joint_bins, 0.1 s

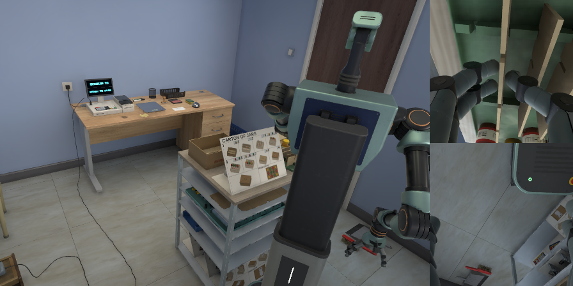R joints -52 11 113 8 -60 -90, 98 -279 801, 0 1 -100, -9 100 1, 126, tips 0 -75 146, 12 74 147, -12 74 147. L joints 46 -5 33 8 -69 -118, 668 144 924, 17 -19 -97, 50 86 -9, 6, tips 0 12 145, 12 -10 147, -12 -11 147. Torso joints 886. Base. Camera -1021 25 1751, 83 34 -45, 42 -90 9

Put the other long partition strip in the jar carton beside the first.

128 128 128 128 128 128 255 128 128 128 128 128 128 128 128 128 128 128 128 128 128 128 1 128 127 128 128 129 128 128 129 128 128 128 128 128
